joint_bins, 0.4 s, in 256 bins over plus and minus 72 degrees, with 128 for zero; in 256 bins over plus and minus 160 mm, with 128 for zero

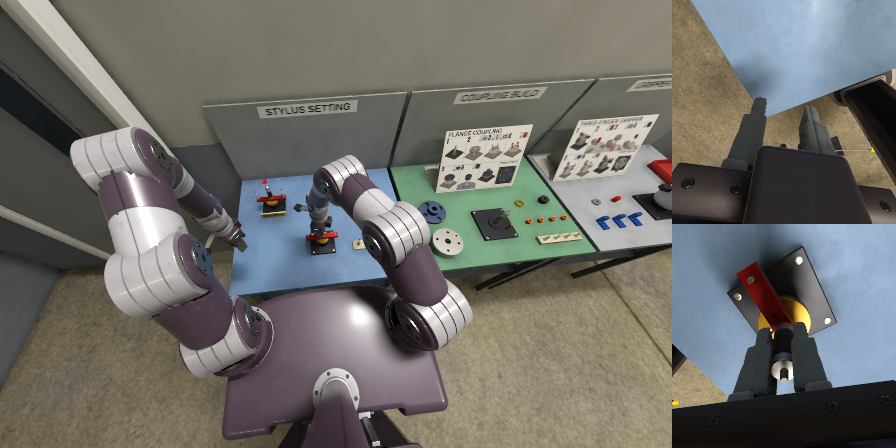R joints -27 57 26 72 1 24 134, 453 10 967, 0 0 -100, 95 -31 0, 19. L joints 19 26 29 109 0 15 -53, 372 298 1081, 1 0 -100, -56 -83 0, 34. Torso joints 931. Base. Camera 9 -4 1790, 50 -5 -86, -11 -99 0

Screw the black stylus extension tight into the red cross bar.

127 127 129 128 127 127 183 92 128 128 128 128 128 128 128 92 128 128 128 128
